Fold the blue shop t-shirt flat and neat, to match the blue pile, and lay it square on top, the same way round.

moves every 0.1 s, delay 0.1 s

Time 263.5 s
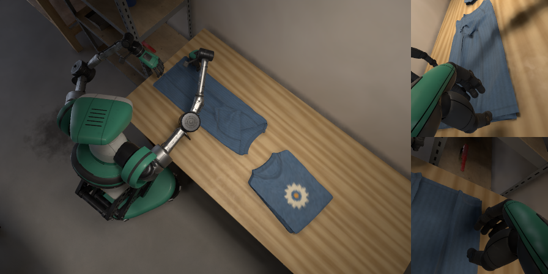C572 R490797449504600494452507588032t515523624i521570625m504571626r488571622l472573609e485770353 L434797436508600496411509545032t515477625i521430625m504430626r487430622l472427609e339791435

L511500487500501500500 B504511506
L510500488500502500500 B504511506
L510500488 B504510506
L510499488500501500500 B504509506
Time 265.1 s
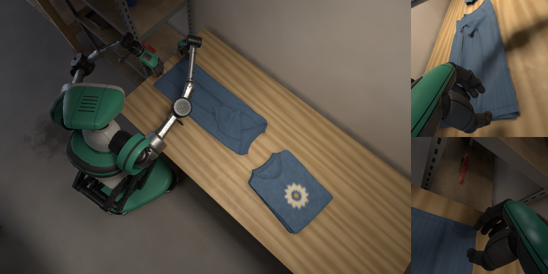C572 R476797466504600494448507585032t515523624i521570625m504571626r488571622l472573609e475770371 L434797436508600496411509545032t515477625i521430625m504430626r487430622l472427609e336791446

hold
hold
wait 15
R498502502 L500502500r500499500
R495505505500499500500t500499500i500501500r500501500 L501505500t500501500i500499500m500499500l500499500
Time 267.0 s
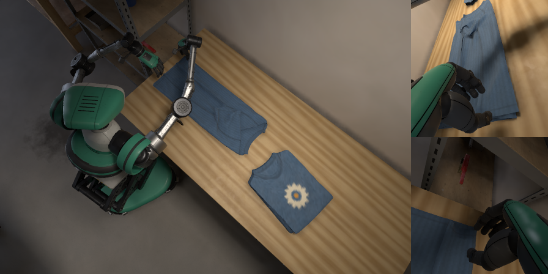C572 R476797466504600494448507585032t515523624i521570625m504571626r488571622l472573609e475770371 L434797436508600496411509545032t515477625i521430625m504430626r487429622l472427609e336791446

R493509508 L501509500500501499500
R491511510499498500500t500498500i500501500m500501500r500502500l500501500 L501512500499502499500t500502500i500498500m500499500r500499500l500498500
R491515510499497499500t500499500i500501500 L501516500499502499500i500499500
R490518510500497499500t500499500 L501519500m500499500r500499500
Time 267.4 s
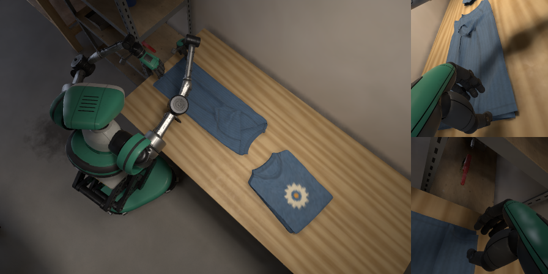C572 R473801470504600493446508584034t515522624i521571625m504571626r488572622l472574609e471770374 L434801436509599495412510547035t515478625i521428625m504429626r487428622l472426609e336793445

R493521508500498499500m500501500l500501500 L501521499500501499500
R496521506500498500500 L501521499
R498520503500499500500 L501520500500501500500
R498518502 L501518500
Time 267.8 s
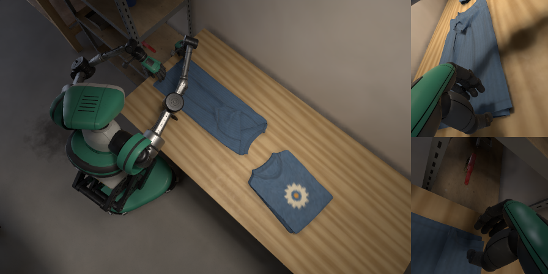C572 R470809473505600493443509582035t515522624i521572625m504572626r488573622l472575609e465772378 L435809436510599495413511548036t515479625i521428625m504428626r487428622l472425609e334797444

R499514501 L501515500
R499510500 L500511499
R500505500 L499505500
hold
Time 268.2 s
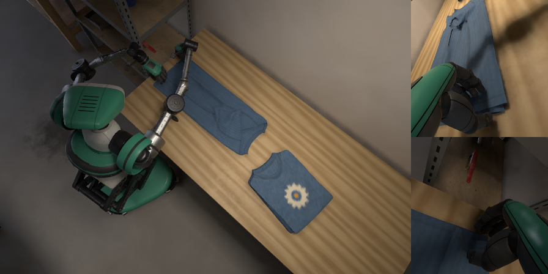C572 R470815473505600493443509582036t515522624i521572625m504572626r488573622l472575609e465775378 L435815436510599495413511549036t515479625i521428625m504428626r487428622l472425609e334800443

R500499500
hold
hold
L500500499
R500501499 L500501499
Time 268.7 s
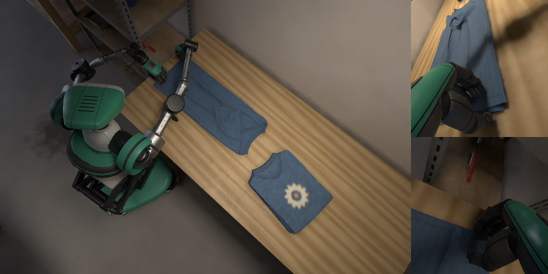C572 R470815473505600493443509582036t515522624i521572625m504572626r488573622l472575609e465775378 L435815436510599495413511549036t515479625i521428625m504428626r487428622l472425609e333800443

R500502499 L500502499
R500503499 L500503500
R499502500 L500503500
R500503500 L500502500
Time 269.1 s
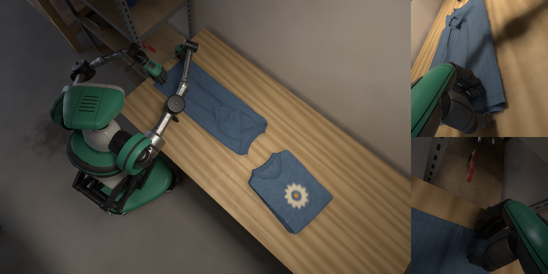C572 R470816473505600493443509582036t515522624i521572625m504572626r488573622l472575609e466776378 L435816436510599495413511549036t515479625i521428625m504428626r487428622l472425609e333800443

R500503500 L500502499
R500503499 L500502499
L500503499
hold
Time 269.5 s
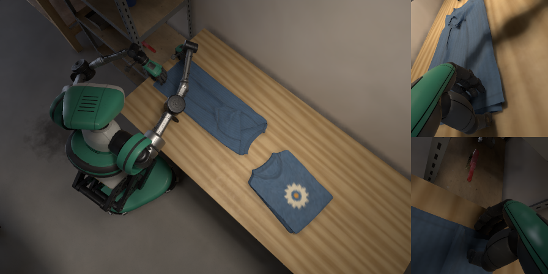C572 R470817473505600493443509582036t515522624i521572625m504572626r488573622l472575609e466777378 L435817436510599495413511549036t515479625i521428625m504428626r487428622l472425609e333801443

hold
R500501500 Lt501500500
R500502500 L501502500500500501500t501500499
Rt501499500 L501502500501500502500
Ri500501500 L501502500501500503500
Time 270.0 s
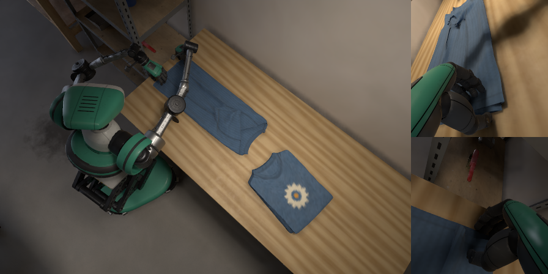C572 R470817473505600493443508582035t515522624i521572625m504572625r488573622l472575609e467777377 L435817436508600495413510549036t515479624i521428625m504428626r487428622l472425609e334801443

L501501499501500502500
L500501499
L500502500t500500501
R500503500 Li500499500
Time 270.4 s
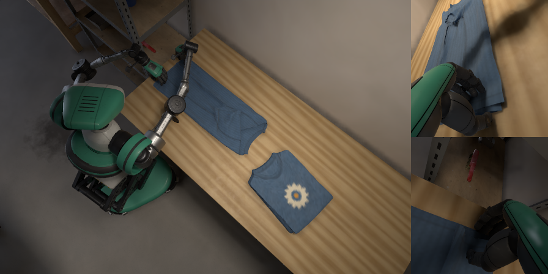C572 R470817473505600493443508582036t515521624i521572625m504572625r488573622l472575609e467777377 L435817436506600497413507549036t515479624i521428625m504428625r487428622l472425609e335800443

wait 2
Rm500501500 Li499499500
L500503500500500501500t499501500
R501503500500500500500i500502501
L501503500501500501500
R501503499500500501500t500502500i500500501m500498500r500498500l500498500 L501503500501500502500t499499500i500501500m500502500r500502500l500502500
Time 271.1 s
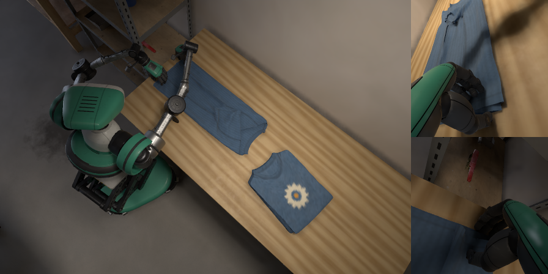C572 R470817473505600494443508582036t515521624i521572625m504572625r488573622l472575609e467777377 L435817436506600497413507549036t515478624i520428625m504428625r487428622l472425609e335800443

Rt500508499i500497500r500494500l500494500 Lt500494499i500502500r500505500l500506500
R501504500500500500500t501516497i500492498m500496499 Lt501486497i500506499m500503499
Rt502519495i500489497m500495498r500495500l500495500 Lt502481495i500509498m500505498r500504500
R501503500m500495499r500497500l500497500 Lt501484496i500509498m500505499r500503500l500502500
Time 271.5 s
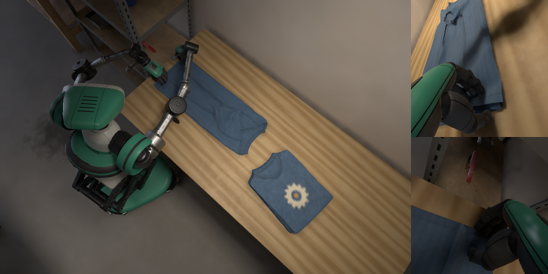C572 R470818473504600495443507582028t515527624i521570625m504570625r488568622l472570609e468778377 L436817436505600498413505549028t515473623i521430625m504429625r487432622l472430609e336799444

R500502500t501508498r500497500l500497500 Lt501487496i500509498m500505499r500503500l500502500
Rt500501501i500499501r500497500l500497500 Lt500495499i500506499m500504500r500503500l500503500
R500503500t499497502i500501501r500497500l500497500 L499503500t500502501i500503500r500503500l501503500
Rt499495502m500500501r500497500 Lt500506503i500500501m500501501r500503500l501504500
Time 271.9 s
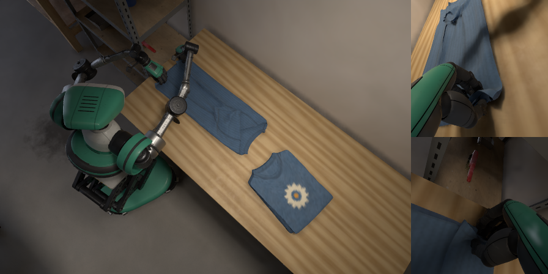C572 R470818473504600494443507582010t516539621i521562624m504566624r488564622l472566609e468778377 L436817436505600498413505549005t516457619i521438623m504435623r487435622l472433609e336800444

Rm500499501r500497500l500497500 Lt500507503r500503500
Rt499495502i500501501 Lt500506502i500499501l500502500
R501504499t500494502i500501501r499500500l501500500 Lt499505502m500500501r501500500l500499500
Rt499493502i500502501r500504500l500504500 Lt499507502i501498501r500496500l500496500
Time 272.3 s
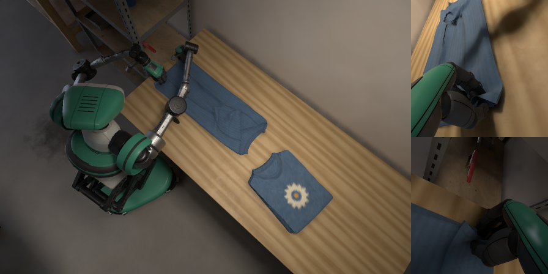C572 R470818473504600495443507582012t516537622i521563624m504565625r488561622l472563609e468778377 L436817436505600498413505549012t516464623i520438624m504436624r487439622l473437609e335800443

Rt499492502 Lm500500501
Rt499495502i500500501m500499501r500501500l500501500 Lt500502501i501499501r500499500l500500499
Rt500499501i500499500m500499500r500496500l500496500 Lt500496499i500499500r500504500l500504500
R501504500t501509498i500495499m500497499r500495500l500495500 Lt501488497i500503499m500502500
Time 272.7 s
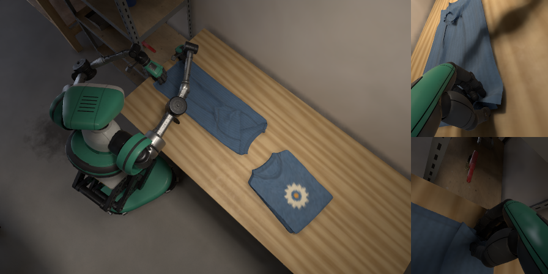C572 R470818473504600495443507582015t515533623i521563625m504564625r487564622l472566609e468778376 L436817436505600498413505549019t515470624i521437625m504436625r487436622l473434609e335800443

Rt502518494i500490497m500494498r500495500l500495500 Lt502482494i499507498m500504499l500503500
Ri500490497 Lt502482494i500508498m500504499
Rt502518492i500490496m500495498r500498500 Lt503478490i499512496m501506498r500501500
Rt502519492i499488496m500494498r500498500l500499500 Lt503477488i499515494m501507497r500501500l500501500
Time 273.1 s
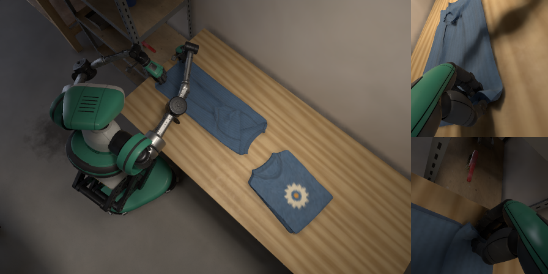C572 R470818472504600494443507582004t515541622i521559624m504561624r487559622l472560609e468778376 L436817436505600498413505549003t516457621i521440624m504438624r487440622l473438609e336800443

Rt503524488i499486494m501493497l500499500 Lt504473485i499518493m501509497r500502500
R501504500t504527485i499483493m501492497 Lt505471482i500520492l500502500
Rt505532481i499479491m501490496r500498500l500498500 Lt505469480i500521491m500510496r500502500
Rt505533480 Lt505469480i499522491m500511496r500502500l500502500
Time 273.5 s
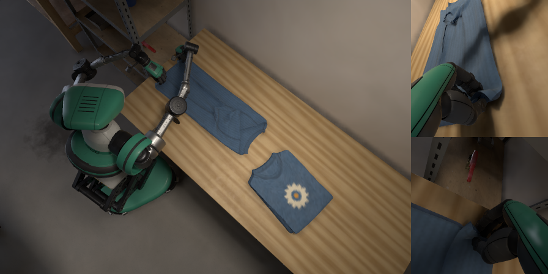C572 R470818473504600495443507582001t515543621i521558624m505560624r487557622l472559609e468778376 L436817436505600498413505549000t516455621i521440624m505440624r487441622l473440609e336800443

Rt506534479i498478490m500488495 Lt505468480i499523491r500502500
Ri498477490r500498499l500499500 L500504501r500502500
Rt505535478i498476489l500498500 Lt508467479m501511496r500502500l500501500
Rt505535478m500487494r500497500 Li504524490l500502500
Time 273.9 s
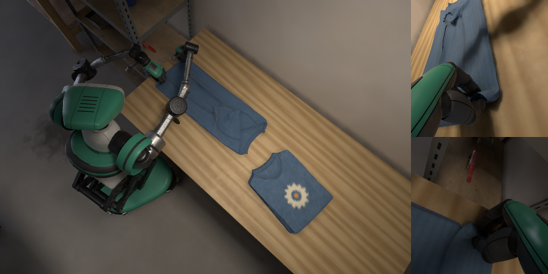C572 R470818473504600495443507582001t516543621i523559625m504559625r487556622l472557609e468778376 L436817436505600498413505549000t514455621i516440624m504441624r487443622l473441609e336800443

Lr500502500
R501505501i500475489 Lt507466478m500511495
L499504501
Li499524489m500512495r500502499
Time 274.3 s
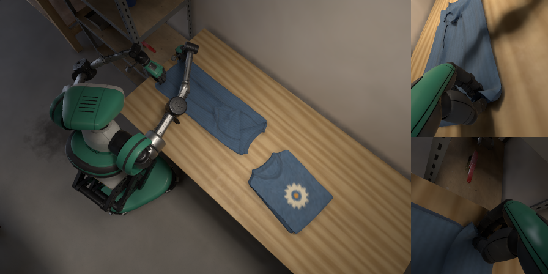C572 R470818473504600495443507582001t514543621i519559625m503559625r487554622l472555609e468778376 L436817436505600498413505549000t516455621i520440625m504441624r487444622l472443609e336800443

Rt507536478 Ll500501500
Rl500499500
Rm502487494 Lt505466478
Rt507536477i500475488r501498499 Li496525489
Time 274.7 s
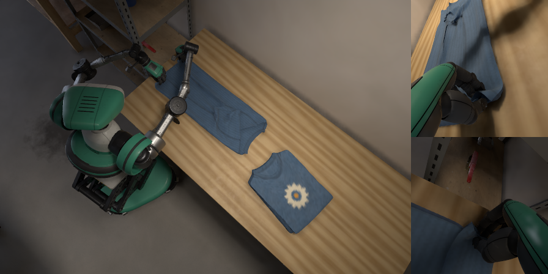C572 R470818473504600495443507582000t514543622i519559625m503559625r487554622l472555609e468778377 L436817436505600498413505548000t517455621i524440625m504441625r487445622l472444609e336800444

R500501501500500500500i500474488 L500501501500500500500
R500501501 Lt505465477m500513494r500502500
Rm501486494 Ll500501500
Li497526488
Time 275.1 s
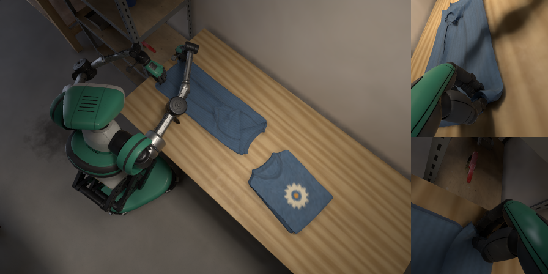C572 R470818473504600495443506582000t515543622i521559625m504559625r488554622l472554609e468778376 L436817436505600497413506548000t516454621i522440626m503441625r487446622l472444609e336800444

hold
Rt506537477l500499500
hold
R500499500r500498500 L499500501
R500497500i498473487m500486493 L500497501
R501492499t506537476 L501492500
R502488498 L502488498
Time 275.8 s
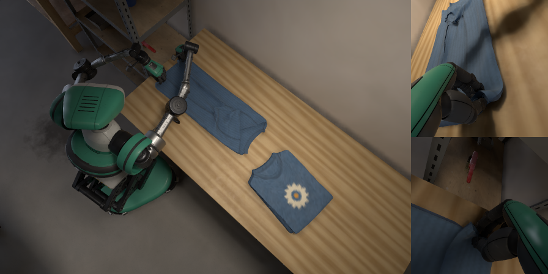C572 R470817473504600495443507582000t516543622i522559626m504558625r488553622l472553609e468778377 L436816436505600498413505548000t517454621i522440626m503442625r487446622l472445609e336799444

R503484497 L502485497m502513494r500501500
R503483497501500501500 L503483496500500501500l500501500
R505483495 L505483495500500502500i497528487
R507484494502500501500 L507483494501500502500
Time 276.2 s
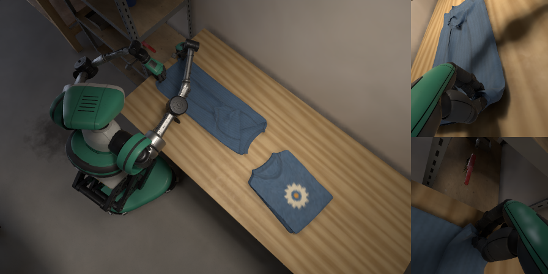C572 R471811472503600495443506582000t516543622i522559626m504558625r488553622l472553609e469776376 L437810435504600498413505548000t517452621i522439626m504443625r487447622l472446609e338797444

R508484492502500501500 L508484493501500502500
R508485491502500502500 L509484492
R509486491502500502500 L509486491501500502500
R509488491 L509488492
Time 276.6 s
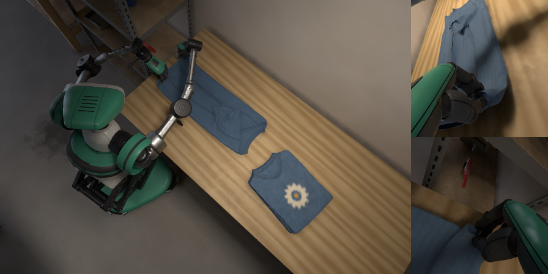C572 R474804469501600498443502582000t516543622i522559626m504558625r488553622l472553609e474775373 L441803432502600499413502549000t517452621i522439626m504443625r487447622l472446609e344793445

R508491493501500501500 L508491493
R506494495 L505494495500500501500
R503497497 L503496496
R501498498
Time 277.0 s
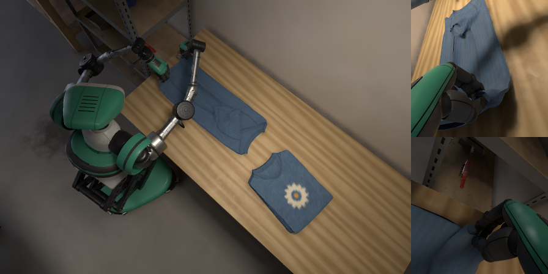C572 R477801466500600500443500582000t516543622i522559626m504558625r488553622l472553609e477775370 L443800430499600500413500549000t517452621i522439626m504443625r487447622l472446609e349791445

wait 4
L500500500
R499500500
hold
hold
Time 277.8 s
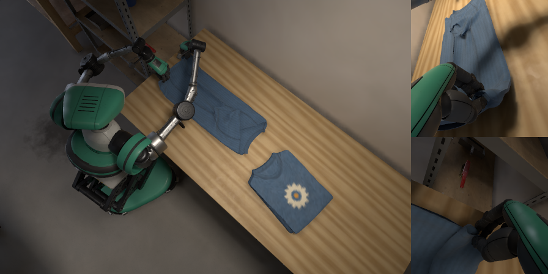C572 R477801466500600500443500582000t516543622i522559626m504558625r488553622l472553609e478775370 L444800430500600500413500549000t517452621i522439626m504443625r487447622l472446609e350790445

hold
R501497498 L501497498
R503493497 L502493497
R505488496 L504488496
R506485495 L505484494
